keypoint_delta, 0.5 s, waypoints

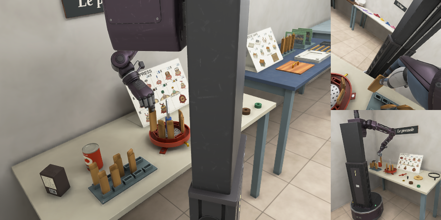R -87 434 849, 16 99 7, 63 -4 -78, 0, tips 12 33 105, 13 47 106, 6 36 58, -8 34 51, -18 34 46. Base. Camera 670, -4 47 88, 100 8 0

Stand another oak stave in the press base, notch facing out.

R598516561500499501500499501t501508498i501493498m500500501r500500501l500500500 B500500500
